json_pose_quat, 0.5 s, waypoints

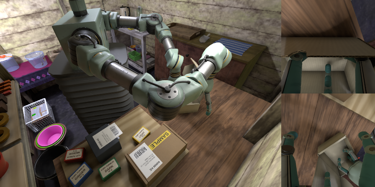R 493 -316 954, -13 6 -99, -36 93 10, 142, tips 0 -91 142, 78 45 142, -83 45 140. L 478 -143 840, 13 -1 -99, -42 90 -7, 55, tips 0 35 147, 31 -18 146, -31 -18 147. Base. Camera 203 -729 1435, 6 73 -68, 99 -15 -6
{"right": {"position": [0.493, -0.316, 0.954], "rotation": [0.059, 0.187, -0.980, -0.040], "gripper": 0.142, "thumb": [0.000, -0.091, 0.142], "index": [0.078, 0.045, 0.142], "middle": [-0.083, 0.045, 0.140]}, "left": {"position": [0.478, -0.143, 0.840], "rotation": [0.063, -0.219, 0.974, -0.020], "gripper": 0.055, "thumb": [0.000, 0.035, 0.147], "index": [0.031, -0.018, 0.146], "middle": [-0.031, -0.018, 0.147]}, "base": [0.000, 0.000, 0.000]}

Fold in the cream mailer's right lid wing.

{"right": {"position": [0.460, -0.386, 0.954], "rotation": [0.059, 0.185, -0.980, -0.044], "index": [0.078, 0.045, 0.141], "middle": [-0.079, 0.045, 0.141]}, "left": {"position": [0.478, -0.142, 0.831], "rotation": [0.066, -0.219, 0.973, -0.023], "gripper": 0.061, "thumb": [0.000, 0.038, 0.148], "index": [0.037, -0.020, 0.148], "middle": [-0.032, -0.018, 0.147]}}
